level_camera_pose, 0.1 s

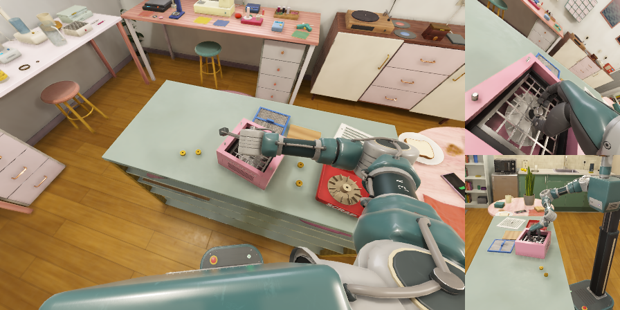R 90 582 392, 2 100 3, 44 -4 90, 31, tips 14 23 124, 24 69 126, 6 70 126, -10 41 60, -22 40 54. Base. Head -5 58. Camera 666, 0 85 53, 100 0 0
R522646348502600503544496590031t500500500i500500500m500500500r500500500l500500500 B500500500 E500500

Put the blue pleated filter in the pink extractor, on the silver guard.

R522645348502600503544496590033i500501500m500501500r500500502l500499503 E501499
